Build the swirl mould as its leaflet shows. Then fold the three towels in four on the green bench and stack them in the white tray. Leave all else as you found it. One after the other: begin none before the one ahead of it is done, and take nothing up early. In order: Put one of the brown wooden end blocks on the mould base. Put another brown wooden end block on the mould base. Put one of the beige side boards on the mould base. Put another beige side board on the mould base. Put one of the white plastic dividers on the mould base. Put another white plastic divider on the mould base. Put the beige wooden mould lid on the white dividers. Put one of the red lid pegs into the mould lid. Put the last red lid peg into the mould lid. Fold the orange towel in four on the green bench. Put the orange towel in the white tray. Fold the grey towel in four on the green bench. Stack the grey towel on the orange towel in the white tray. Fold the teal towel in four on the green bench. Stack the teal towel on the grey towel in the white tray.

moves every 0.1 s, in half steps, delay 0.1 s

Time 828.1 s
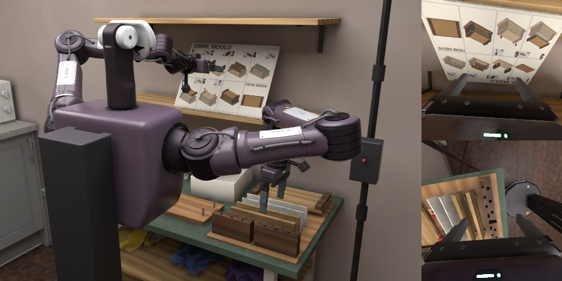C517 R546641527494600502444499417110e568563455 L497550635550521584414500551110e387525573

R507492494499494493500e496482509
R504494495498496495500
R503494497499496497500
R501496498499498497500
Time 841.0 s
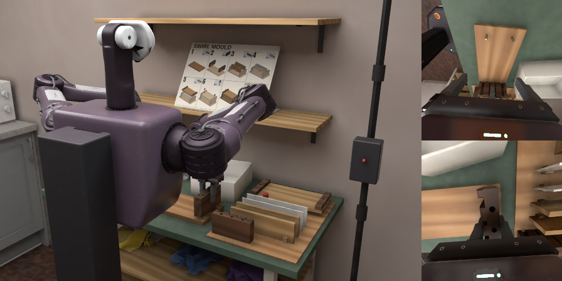C517 R496666585500600500586500449031e532561529 L449643608537590479551499586110e360561583

R499508497
R502506496
hold
hold
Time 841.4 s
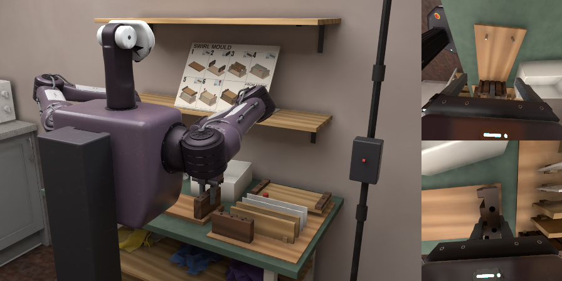C517 R495668585500600500586500449031e532562530 L448643608537590479551499586110e360560583

hold
R501498498
hold
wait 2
R502500496500500500519
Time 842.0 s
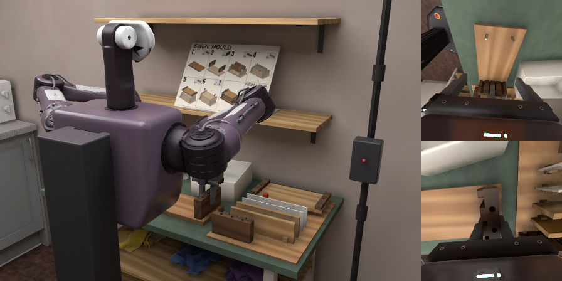C517 R495668585500600500586500449031e531562530 L449643608537590478551500586110e360561583

hold
hold
hold
hold
hold
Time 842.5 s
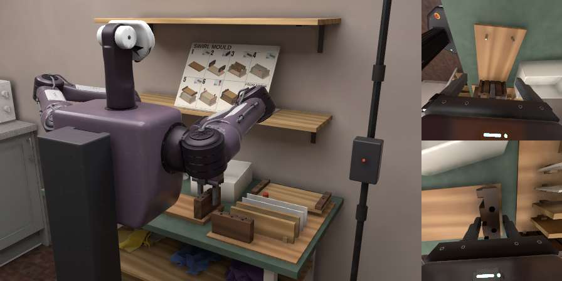C517 R496668585500600500586500449050e531562530 L449643608537590479551499586110e360561583

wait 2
R499480497
R500458496
R500436496503502499500
R503424493500504500500
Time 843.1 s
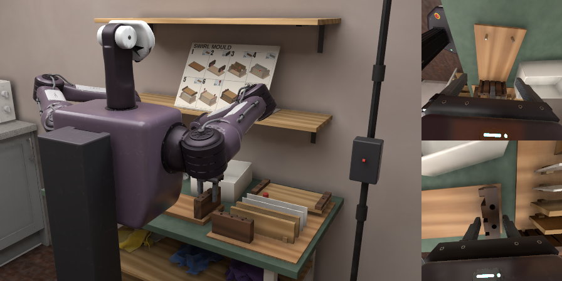C517 R495663585500600500586500449050e532560529 L449643608537590478551500586110e360561583

R515424487500510500500
R528432477500518500500
R546446465500524500500
R558460458500526500500e541480457
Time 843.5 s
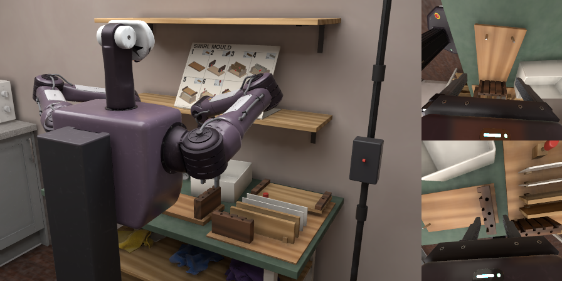C517 R498647583500600501581500442050e536551523 L448643608537590479551499586110e360561583

R561478455499528502500e542488455
R556492457499530502497
R553498460500532500500
R552500462498532499500
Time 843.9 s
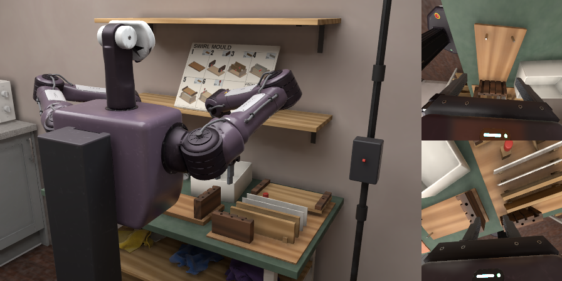C517 R511642574500600501567501426050e547549512 L449643608537590479551499586110e360561583

R552500462498532499500
R552500462500532500500
R550498461500532500500
R550498461500532500496
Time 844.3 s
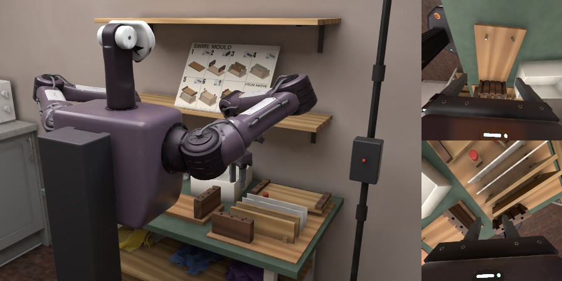C517 R523642566500600500546500411047e555550502 L448643608537590478551500586110e360561583

R549498463500530500500
R547500462500530500500e519504461
R547500464500532500500e518504460
R547498464500532500497e515506461
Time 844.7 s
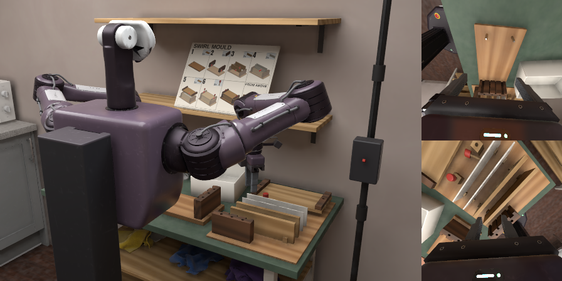C517 R534642558500600500523500403043e561552491 L449643608537590479551499586110e360560583

R545498463500532500500e510500463
R544500465500532500500e506494466
R543500466500530500500e506496467
R541498466500530500497e508506466
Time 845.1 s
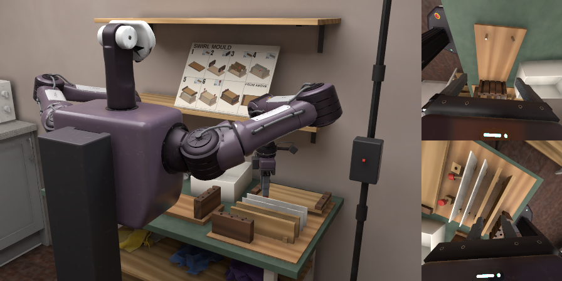C517 R543642551500600501501501400040e564552481 L449643608537590479551500586110e360561583

R539498465498532499500
R539500467498532499500
R540500469501532498500
R538498469501532498500
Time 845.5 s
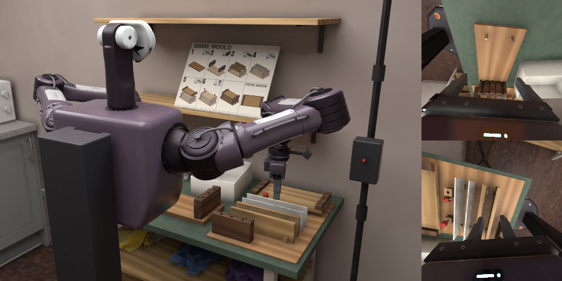C517 R553642543500600500474500403037e566554472 L449643608537590479551499586110e360561583

R532498472500528500500
R526498476500524500497
R519500482500518500500
R512500488500512500500
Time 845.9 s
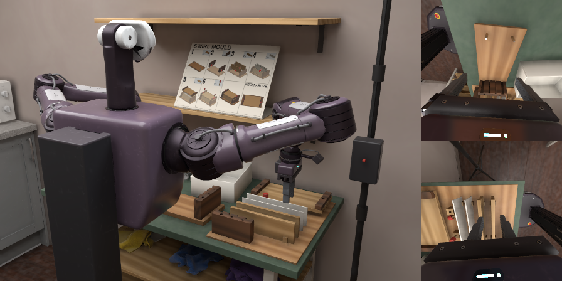C517 R561642538500600501453501412037e567557465 L449643608537590479551499586110e360561583

R505498493
R502498496
hold
hold
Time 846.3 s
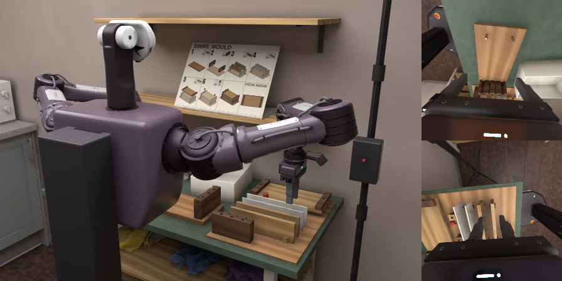C517 R563642536500600501449501414034e567558463 L449643608537590479551500586110e360561583

hold
hold
hold
R496498498
R496498500
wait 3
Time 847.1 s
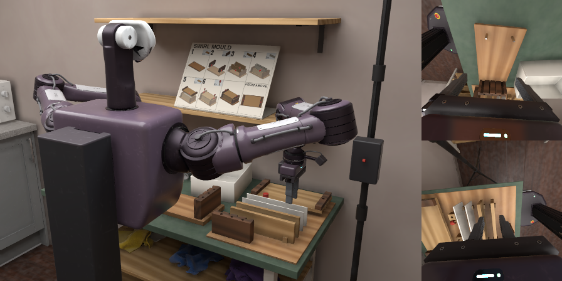C517 R563642536500600501449501414034e567558464 L449643608537590479551499586110e360561583

L513494486501500503496
L530490472504500506488
L547488457505500509500
L557486449506500511482
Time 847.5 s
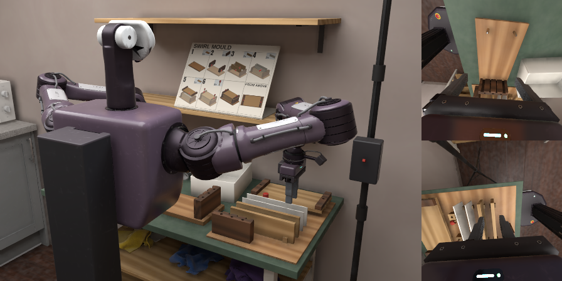C517 R563642536500600501449501414034e567558464 L453642604534592480551500586100e362560584

L562486444508500512500
L562490442508500512492e573472517
L560492443506500511500e581472514
L557494444506500511492e583478510
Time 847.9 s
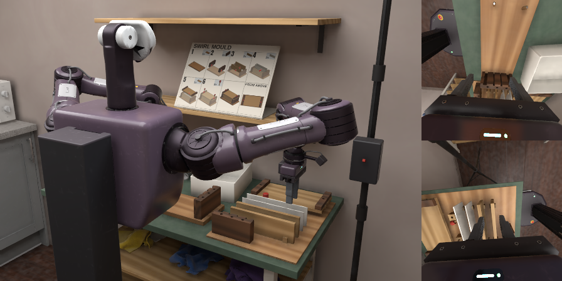C517 R563642536500600501449501414034e567558464 L468640592525596485551500586082e376555588

L558496442506500511500e589482506
L558498442506500511494e594484500
L560498443507500510500
L559500441507500510495
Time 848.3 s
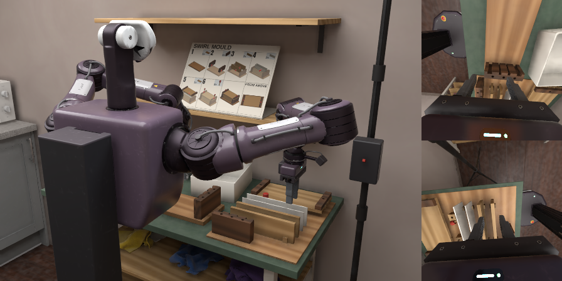C517 R563642536500600501449501414034e567558464 L479639581517598489551501586068e395550589

L555502439505500509500
L553504438504500506496
L553508438504500506500e588498473
L553510438506500507496e590498465
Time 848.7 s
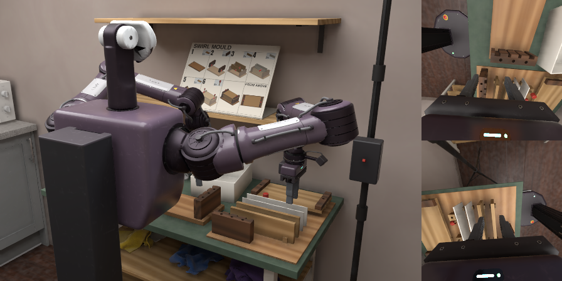C517 R563642536500600501449501414034e567558464 L495640566510599494551500586059e415549586

L552514440506500507500e588506460
L552518440504500506494e585512454
L553524444505500509500
L550532450505500509500
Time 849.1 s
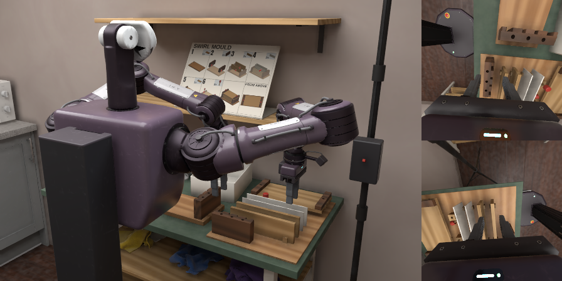C517 R563642536500600501449501414034e567558464 L507644553503600498551500586049e435549577

L539542465
L529546480502502501500
L515540491
L506530496
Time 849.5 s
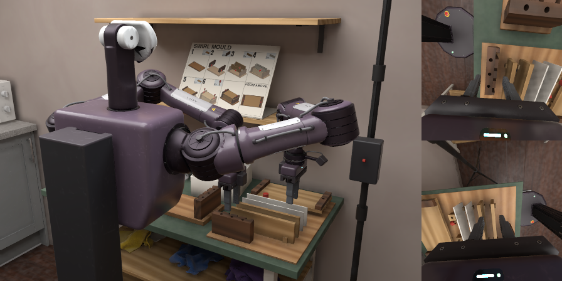C517 R563642536500600501449501414034e567558464 L516652546499600500551501586049e449556568

L502516496
hold
hold
hold
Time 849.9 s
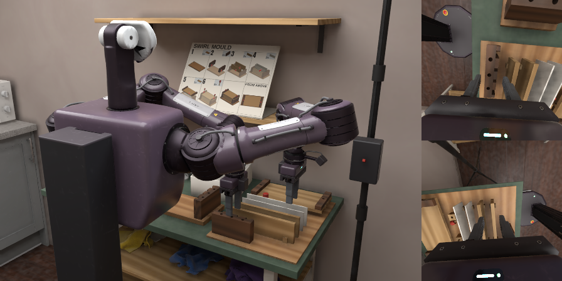C517 R563642536500600501449501414034e567558464 L517657545500600500551500586049e451558567

hold
hold
L496498500
L493498501
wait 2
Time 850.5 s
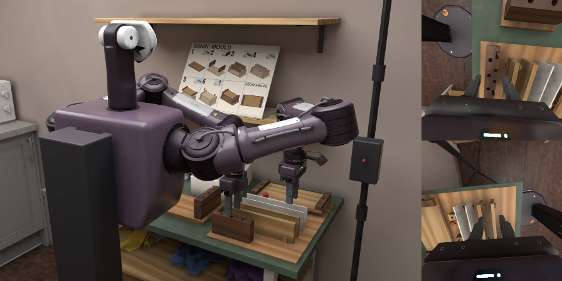C517 R563642536500600501449501414034e567558464 L517657546500600500551500586049e451558567

hold
L496508498
L496516498
L497524497
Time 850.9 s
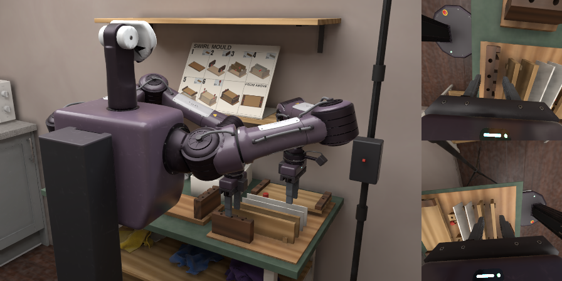C517 R563642536500600501449501414034e567558464 L517657546500600500551500586049e451559567

L498530499
L498532499
L496532498
L496528498e510512491
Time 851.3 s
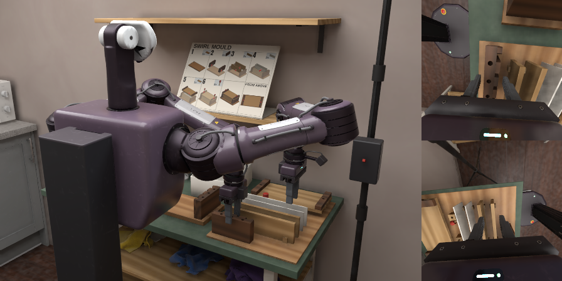C517 R563642536500600501449501414034e567558464 L517664546500600500551500586049e452563567

L496524498e510512491
L496518498501498498500e505518498
L496512498e504522500
L496504498500500500500
